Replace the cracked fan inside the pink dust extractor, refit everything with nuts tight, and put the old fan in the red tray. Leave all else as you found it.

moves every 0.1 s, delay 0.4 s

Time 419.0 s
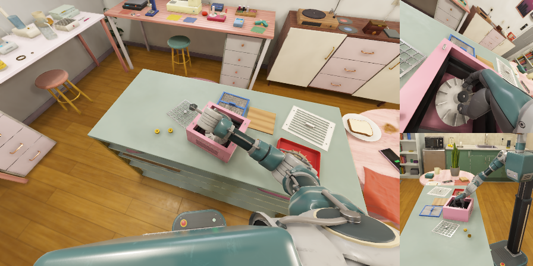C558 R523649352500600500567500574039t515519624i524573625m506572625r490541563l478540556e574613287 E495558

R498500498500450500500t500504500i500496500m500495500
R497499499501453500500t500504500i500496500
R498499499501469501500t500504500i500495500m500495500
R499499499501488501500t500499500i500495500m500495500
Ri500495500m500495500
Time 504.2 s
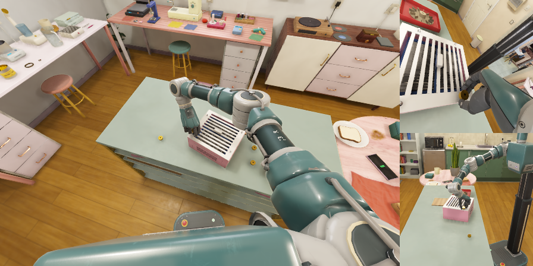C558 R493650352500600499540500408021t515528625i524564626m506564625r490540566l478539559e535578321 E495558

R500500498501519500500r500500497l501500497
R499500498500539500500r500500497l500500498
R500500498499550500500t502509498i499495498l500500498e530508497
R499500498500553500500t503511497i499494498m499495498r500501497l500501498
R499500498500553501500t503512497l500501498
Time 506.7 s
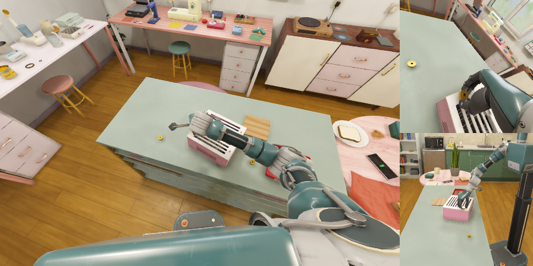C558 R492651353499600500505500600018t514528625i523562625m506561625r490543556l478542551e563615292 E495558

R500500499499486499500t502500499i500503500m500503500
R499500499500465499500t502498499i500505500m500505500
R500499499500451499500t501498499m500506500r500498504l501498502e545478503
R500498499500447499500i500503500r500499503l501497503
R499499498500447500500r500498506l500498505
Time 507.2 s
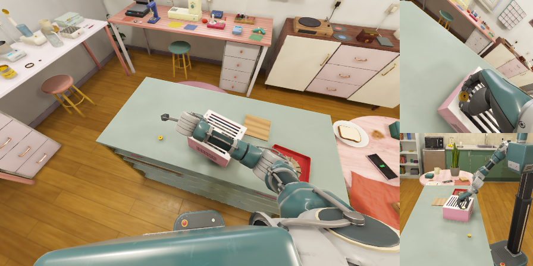C558 R493650353499600501531500595023t513525625i523564625m506562625r490543556l478542551e559616292 E495558

R498500498500447500500t500501500i500501500r500500504
R499499499501450500500m501501500r500500504l500500503
R499499499501454500500r500500502e511467519
R499500499500457500500r500500502l501500502
R499499499500458500500
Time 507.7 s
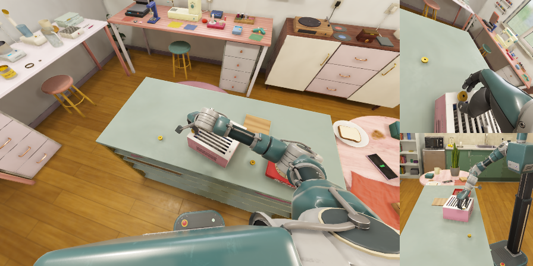C558 R492650352500600499444501583032t515523624i523569625m506569625r490541561l478539555e580602295 E495558

R498499498500458500500r500500502l500500502
R499499498500455500500
R499499499500451500500r500499501
R499499499500448500500
R499500498500447500500
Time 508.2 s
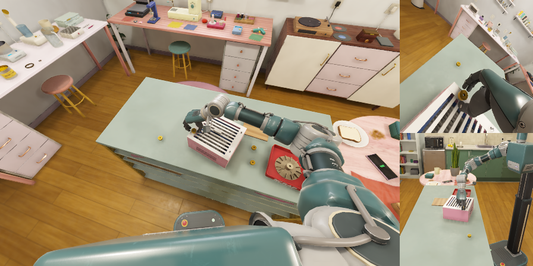C558 R492651352501600500401501515031t515523624i523570625m507570625r490541565l479539559e580591304 E495558

R499499497500447499500
R499499497501447499500e449483522
R500499498501447499500
R501500499501447499500
R501501499501447499500t500504500i500496500m500496500
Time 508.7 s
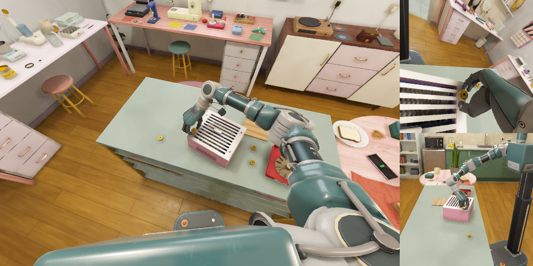C558 R492650352499600500428499431031t515523624i523570625m507570625r490540566l478539560e559588314 E495558

R501501499501448498500e463487505
R501501499501462498500t500504500i500496500m500496500
R500500499501482499500t500504500i500496500m500496500
Rt500498500i500496500m500496500
Ri500496500m500496500
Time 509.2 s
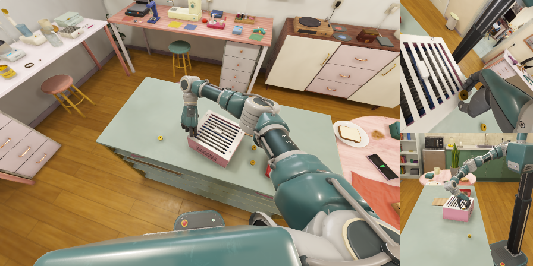C558 R493650352499600500507500400030t515524624i523569625m507569625r490540566l478539560e541582320 E495558

Rt500502500i501500500m499500500
Rt500507499i500499499m500499499r500500499l501500499
Rt501510498i499497499m500498499r500500497l501500497
Rm500497499
R500499499500506500500t501510498i499495499m500495499r500500497l501500497
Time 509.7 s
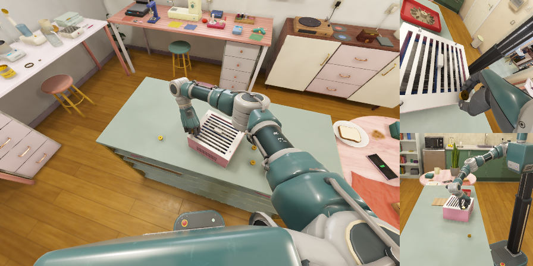C558 R493650352500600500540500408022t515525624i524563625m507563625r490540566l478539560e535579321 E495558

R499499499500526500500t501512497i499493498m500494498r500500497l501500497
R498500498500544500500t501513497m499493497
R498500498499552500500t502514497i499492498m499492497r499500497l500500498e532510495
R498500499499553501500t502514496l500500498
R498500499500554501500t502516495i499491497m500492497r500501497l500501498
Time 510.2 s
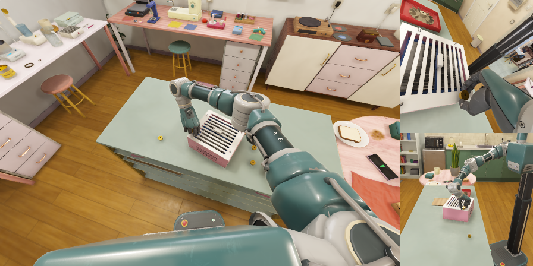C558 R493650352500600500533500406019t515529624i523563625m507563625r491540562l479539556e537580320 E495558

R498500499500554500500t502518495i498490497m500492497e550512484
R498500499500553500500r500501498l500501499
R498500500500553501500r499501499l500501499
R498500500500553501500t501518494r499501499
R499500500500552501500e538501480
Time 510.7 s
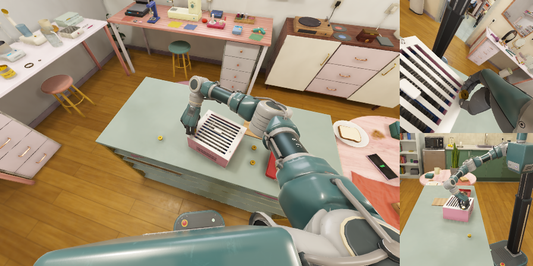C558 R492650352500600500442500419018t515529624i524563625m506562625r490540558l479540553e559587315 E495558

R498500500500549501500r500501499l500501499
R498499500500546501500e519513479
R498499500499546501500e507535470
R498499501500548501500e494548465
R499499501500550501500e485545469
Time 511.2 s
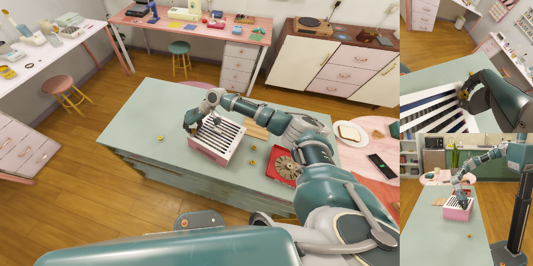C558 R492651352501600500400501502018t515529624i523562625m506561625r490542557l478541551e580589305 E495558

R500499501500552500500
R500499502500541500500
R500499502500521500500
hold
R500499501500501499500
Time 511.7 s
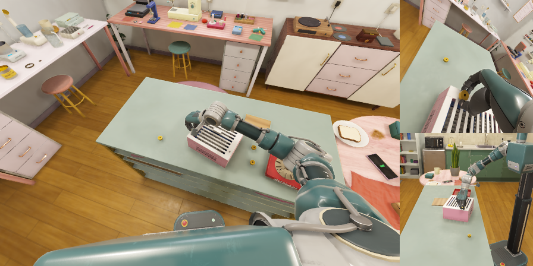C558 R492651352499600499437500577018t514528624i523561625m506561625r490542556l478542551e577609290 E495558

hold
hold
R499499501500519499500t504520494i499493497m500494497r500501500
R499499501500535499500
R498499500500528500500
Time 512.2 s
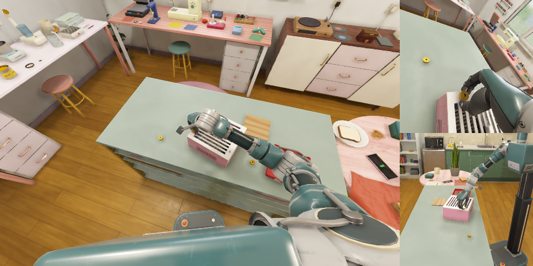C558 R492651352499600500460500592018t514528624i523561625m506561625r490542556l478542551e574612289 E495558

R498499500500512500500
hold
R499499501499501499500
hold
hold
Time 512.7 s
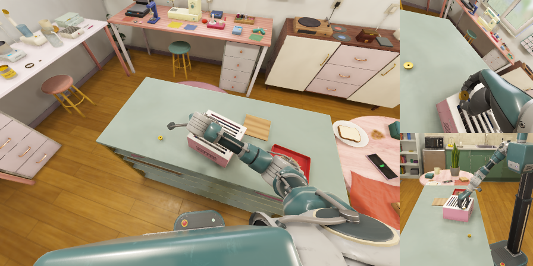C558 R492651353499600501493499600018t513528624i523561625m506561624r490543556l478542551e566617287 E495558

R499499500500516500500t507521494m499494498
R499499500500531500500e470509501
R499499500499537499500
R499499501499535499500
R500499500499523499500
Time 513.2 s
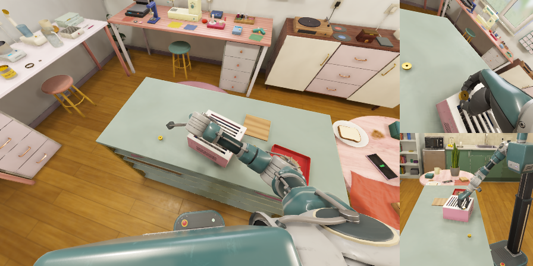C558 R492651352499600500503500600018t513528624i523561625m506561624r490543556l478542551e563618287 E495558

R501500499499510499500t504520494i499496499m500492497
hold
hold
R501499499t503515496i500497499m500493497
Rt501505499i500499500m500498499
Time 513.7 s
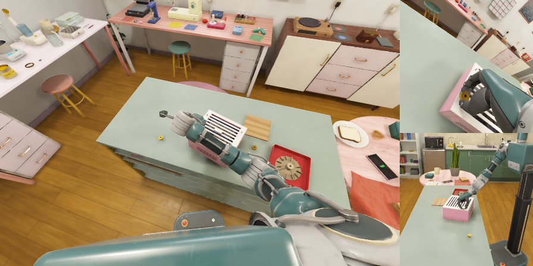C558 R492650353499600501547500588017t515529624i523559624m506563625r490543556l478542551e550622286 E495558

Rt500499500i500501500m500501500
Rt500499500
Rt500499500i500502500m500502500
Rt500499500i500503500m500503500
R499500499t500496499i500507500m500507500r500499501l500499501
Rt500495499i500508500m500507500r500500503
Rt500497500i500506501r500499504l500499504
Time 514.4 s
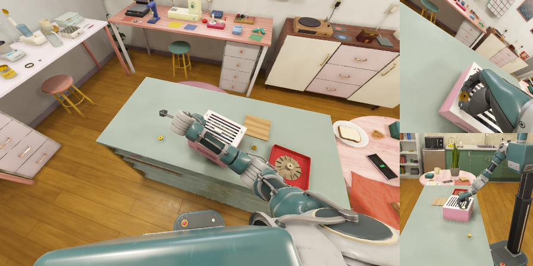C558 R492650353500600500548500588023t515525625i523561624m506564626r490543556l478542551e549621287 E495558

Rt500499500i500504501
Rt500501501r500497504l501499506
Rt500501500r500498504
R499500499r500498503l501499504
Rr500500502
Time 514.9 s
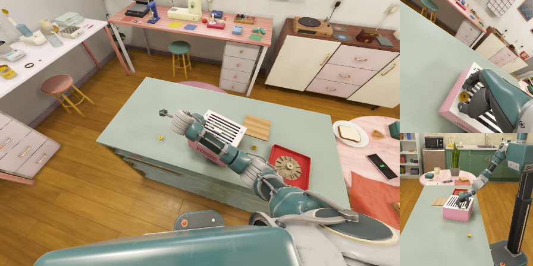C558 R492650353500600500548500588035t515521624i523570625m506572626r490542560l478540553e549621287 E495558

R499497499r500500502
R499492499
R500487498r500501501
R503485498500498500500
R511487498500495500500
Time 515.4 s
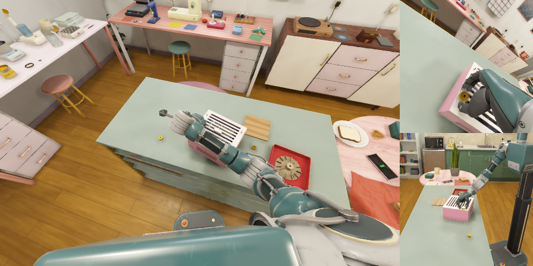C558 R492650353500600500548500588035t515522624i523571625m506572626r490540565l479539559e549621287 E495558

R520490497500492500500
R531493495500488500500e541495493
R540495493501485500500e554491488
R548497493501482500500
R554499492500481500500
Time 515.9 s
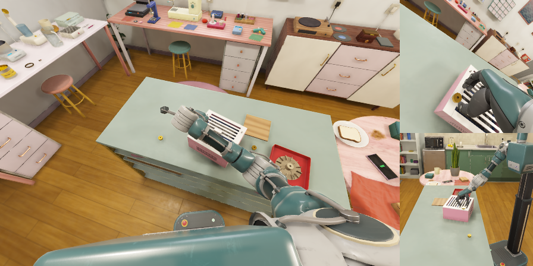C558 R497644352500600500542500591035t515522624i523571625m506572626r490540566l479539560e555620287 E495558

R557501491500480499500
R559502491500480499500
R559502492500480500500e566453466
R559501492500480500500e561443467
R557501492500480500500
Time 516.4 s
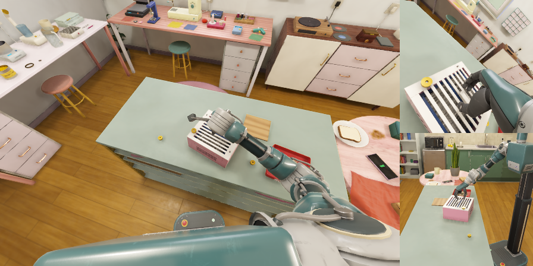C558 R520643349500600500514500599035t515522624i523571625m506572626r490540566l479539560e579615279 E495558

R553502492500480500500
R544501493501480500500
R534501495501480500500
R525503496500480500500
R520507497500480500500
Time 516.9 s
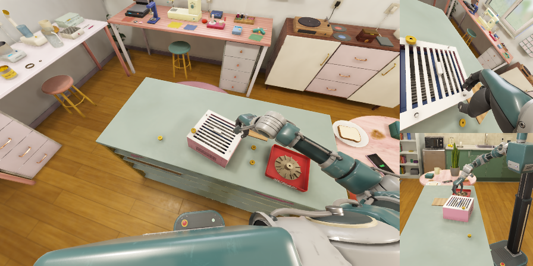C558 R554644345500600499473501596035t515522624i523571625m506572626r490540566l479539560e615584260 E495558

R517512497500480500500
R515516497500480500500
R512521497500480500500
R509526497500480500500
R507531498501480499500
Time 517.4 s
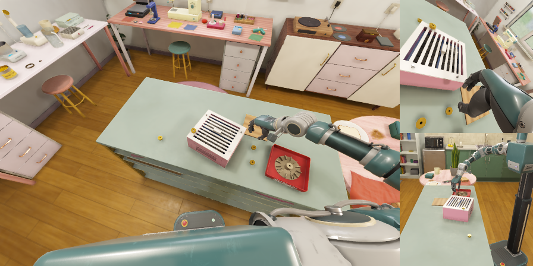C558 R569648343500600499440500580035t515522624i523571625m506572626r490540566l479539560e620570257 E495558

R504534498501480499500
R502533498500480499500
R501529499500481500500
R500522499500484500500
R499515499501488499500
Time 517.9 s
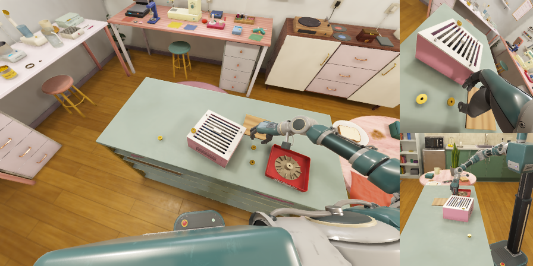C558 R574662342500600500416500554035t515522624i523571625m506572626r490540566l479539560e616581260 E495558

R499509498501491499500
R499504499500494500500
R499501499500497500500
hold
R499500499
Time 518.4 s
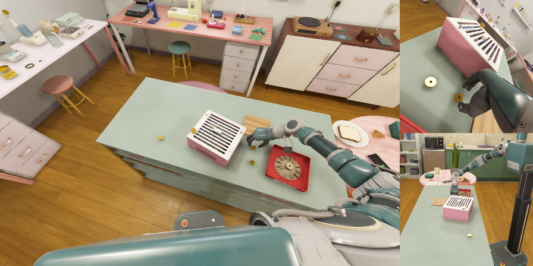C558 R574673342500600500404500529035t515522624i523571625m506572626r490540566l479539560e610591265 E495558

hold
hold
R499504499
R499509498t500503500i500497500m500497500
R499511498t500505500i500495500m500494500
R499509499t500505500i500495500
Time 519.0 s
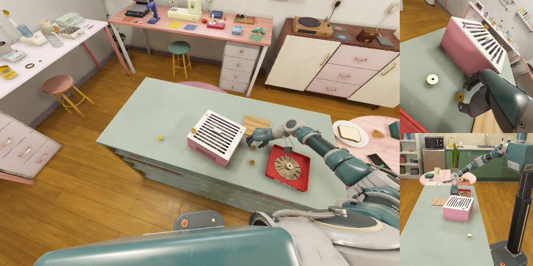C558 R574674342500600500404500527035t515522624i523571625m506572626r490540566l479539560e609592266 E495558

R499506499t500504500i500495500m500494500
R499504499t500504500i500495500m500494500
Rt500504500i500495500m500494500
Rt500499500i500499500m500497500
Rt501505499i500498499m500498499l500500499
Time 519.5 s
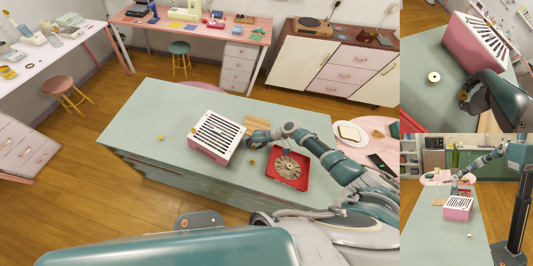C558 R574679342500600500404500527024t515527624i523566626m506566626r490540566l479539560e607595266 E495558

Rt501507498i500498499r500500497l500500498
Rt501509498i500496499m500498498l501500497
Rt500507498r500500497
Rt500506499m500497499r500500497l501500497
Rr500500497
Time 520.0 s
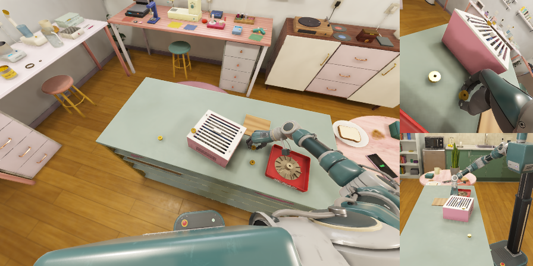C558 R574679342500600500404500527020t515528624i524563625m506562626r490540565l479539559e607595266 E495558

hold
R500498499r499501498l500501499
hold
R499499499
hold
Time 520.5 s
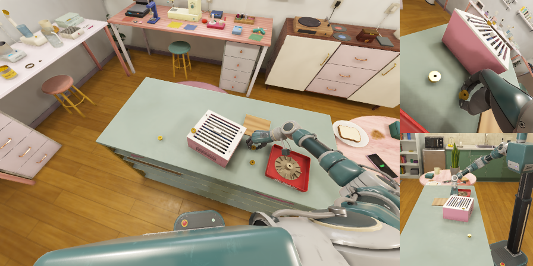C558 R574679342500600500404500527019t515528624i524563626m506562625r490540560l479539555e607595266 E495558

hold
R499493499500499500500
R499486499500497500500
R500476499500492499500
R499469499500485499500t502507498l500501499
R499465500500476500500
R498466500500470500500
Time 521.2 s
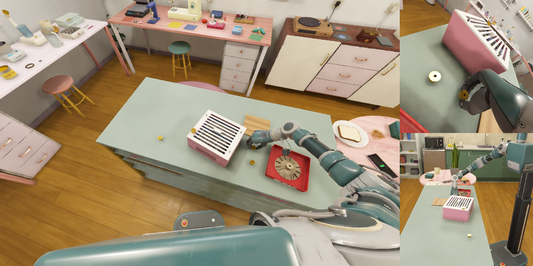C558 R574679342500600500403500526019t515528624i524563626m506562625r490541559l479540554e607595266 E495558

R495468501500467500500
R492470501500466500500
R486471503499466500500
R481473506499466499500
R476475508500466499500e480496535
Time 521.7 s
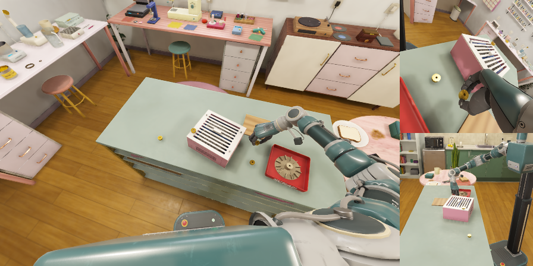C558 R574661342500600500401500487019t516528624i524563626m506562625r490541559l478541553e607589273 E495558

R474477508500466499500
R474478508500466500500e477492533
R473480508500466500500t500506499r500501500e478484534
R474484507500467500500e480478533
R477489506500470499500e480478530
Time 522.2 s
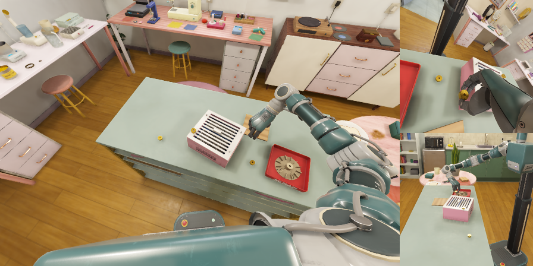C558 R566647345500600500428500431019t516528624i524563626m506562625r490541559l478541553e598587290 E495558

R485498504500477499500e484483521
R491504502500484500500e489489513
R496506500500492500500e493494508
R499504499e497496504
R500502498500500500500e499498502
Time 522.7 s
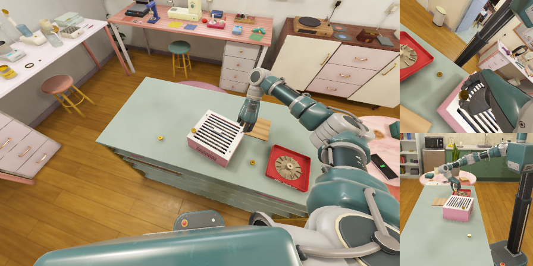C558 R553639350500600500479500402019t515528624i524563626m506562625r490542559l478541553e589578304 E495558

hold
hold
hold
R499504499
R499509498
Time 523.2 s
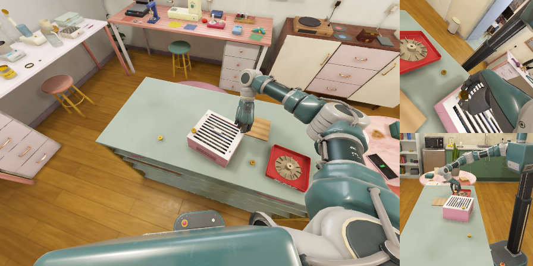C558 R552641350500600500489500401019t515528624i524563626m506562625r490542559l478541553e587576306 E495558

R499512498
R499512498
R499510498
R499508499
R499505499
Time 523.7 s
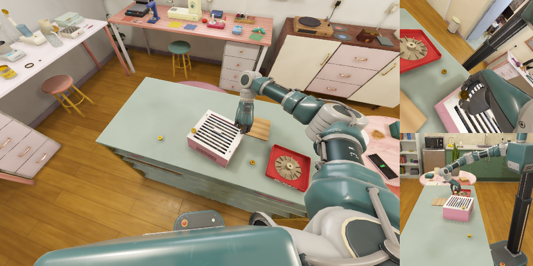C558 R553645350500600500489500401019t515528624i524563626m506562625r490542559l478541553e586577306 E495558

R499503499
R499501499
hold
hold
R499499499500522500500t500508498i499494498
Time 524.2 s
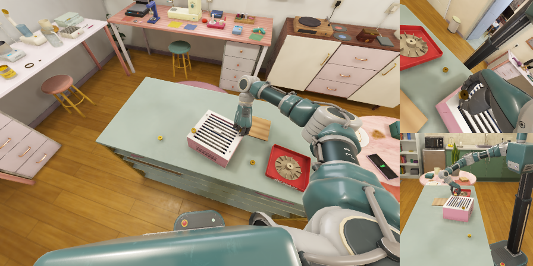C558 R552649350500600500489500401019t515528624i524563626m506562625r490542559l478541553e585579306 E495558

R500500500500543500500r500500499
R500500499500552501500t501508498e525502478
R500499499501553501500l500500499
R500499499500553500500r500501499
R500500499500553500500
R500500499501553501500e532492464
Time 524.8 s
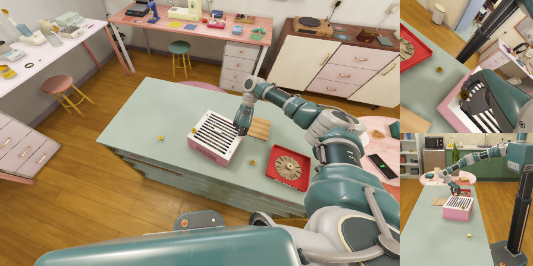C558 R553649350500600500460500409018t514529624i524563625m506562625r490542559l478541553e589580303 E495558

R500499498501553501500
R500499498500550501500
R499500498500546501500t503507499m500496499
R499500498501541500500
R499500498501536500500
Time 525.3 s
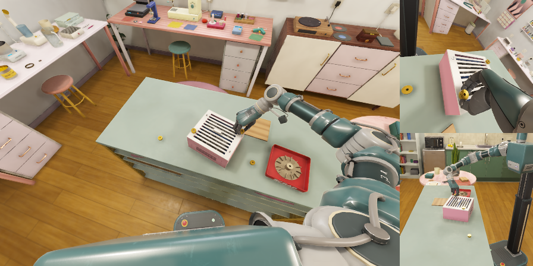C558 R553650350501600500400501492018t514529624i524563625m506562625r490543558l478541552e608578283 E495558

R499500497500532501500
R499500497500531501500e504503488
R498500497500532500500e501513487
R498500497500533500500e498521487
R498500497500535500500
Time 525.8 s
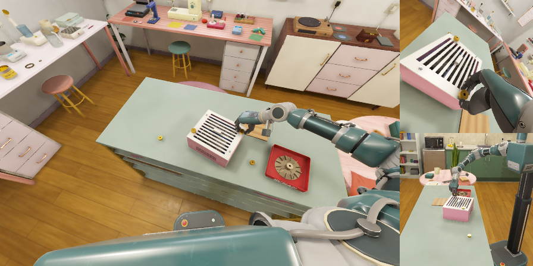C558 R553650351501600500419501559019t515529625i524563625m507562626r490543558l478541552e614573274 E495558

R498500498500540500500t503508498
R498500498500546500500
R498499498500550500500
R498499498500552500500
R498499499499553500500
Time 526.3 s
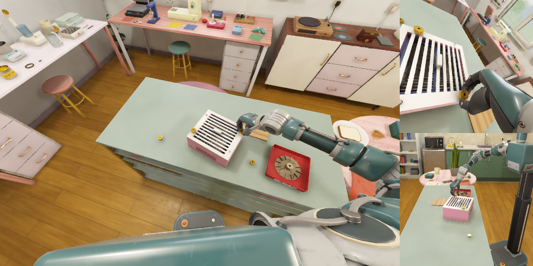C558 R553650350500600500474500597019t515529625i524563625m507562626r490543558l478541552e613581268 E495558

R498499499499552500500t503506499i499496499m500498499
R498499499499535499500t501503500i499499500m500499500
R498499499500515499500t500501500i500501500m500501500
Rt500499500i500502500m500501500
Rt501499500i501502500m500502500
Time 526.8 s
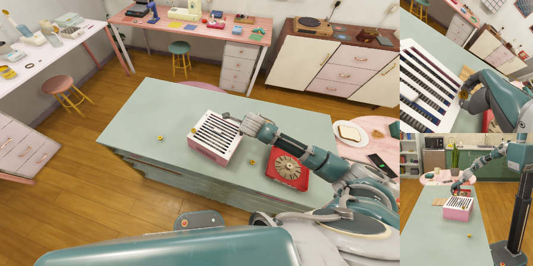C558 R553650350499600500561501579019t515528625i524563625m507561626r490543558l478541552e598602275 E495558

Rt501498500i500503500m500503500
Rt501495500i500505500m500506500r500500501l500500501
Rm500506500r500498503l501498503
Rt500499500r500499503l501498503
R499500498500497500500l500499502
